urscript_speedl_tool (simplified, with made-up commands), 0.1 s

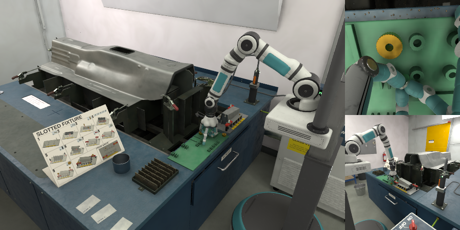R 233 978 1425, 0 100 0, 100 0 -8, 3, tips 0 -8 132, 98 -32 141, 6 8 133, -6 8 133, -100 -33 140. Base. Camera 996, 0 50 87, 100 0 0

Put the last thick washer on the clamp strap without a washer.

speedl(in_tool([0.000, 0.005, -0.043, 0.00, 0.00, 0.00]), a=5)
rq_move(255)
set_thumb([0.000, 0.000, 0.000])
set_index([0.000, 0.000, 0.000])
set_middle([0.000, 0.000, 0.000])
set_ring([0.000, 0.000, 0.000])
set_little([0.017, 0.006, 0.012])
set_base([0.000, 0.000, 0.00])
